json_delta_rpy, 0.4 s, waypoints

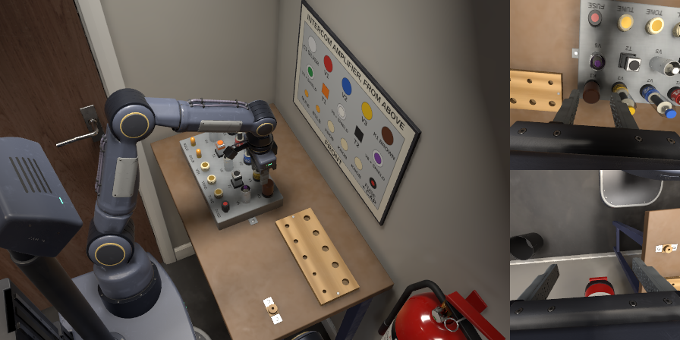R 330 -300 222, 0 0 -100, -3 100 0, 110. L 486 266 153, 1 0 -100, -3 100 0, 46. Camera 166 -464 1224, 23 56 -80, 92 -39 0

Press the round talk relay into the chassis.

{"right": {"position": {"x": -0.1, "y": -0.1, "z": 0.0}}, "left": {"position": {"x": -77.7, "y": 17.1, "z": 55.4}, "rotation": {"roll": 0.0, "pitch": 0.2, "yaw": 0.0}}}
